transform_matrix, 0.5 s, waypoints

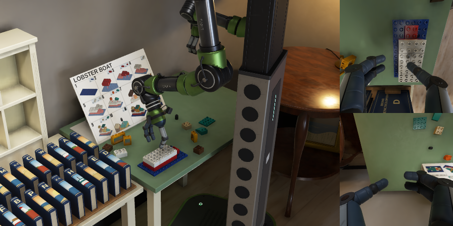R 260 -305 996, 0 0 -100, 26 97 0, 30, tips 0 -24 130, 12 23 131, -12 23 131. L 228 202 819, 1 -1 -100, -91 42 -1, 46, tips 0 32 145, 12 -31 146, -12 -32 146. Base. Camera -534 1718 1967, 36 -78 -51, -91 -42 1
right matrix: -0.967 0.256 0.000 0.260 0.256 0.967 -0.004 -0.305 -0.001 -0.004 -1.000 0.996; gripper: 0.030; thumb: 0.000 -0.024 0.130; index: 0.012 0.023 0.131; middle: -0.012 0.023 0.131
left matrix: -0.420 -0.908 0.007 0.228 -0.908 0.420 -0.006 0.202 0.003 -0.009 -1.000 0.819; gripper: 0.046; thumb: 0.000 0.032 0.145; index: 0.012 -0.031 0.146; middle: -0.012 -0.032 0.146
base: 0.000 0.000 0.000

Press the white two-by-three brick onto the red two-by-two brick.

right matrix: -0.967 0.256 -0.002 0.261 0.256 0.967 -0.003 -0.305 0.001 -0.004 -1.000 0.995; thumb: 0.000 -0.024 0.129; middle: -0.012 0.023 0.130
left matrix: -0.656 -0.755 0.000 0.364 -0.755 0.656 -0.004 0.253 0.003 -0.003 -1.000 0.796; gripper: 0.041; thumb: 0.000 0.030 0.146; index: 0.012 -0.029 0.147; middle: -0.012 -0.028 0.146
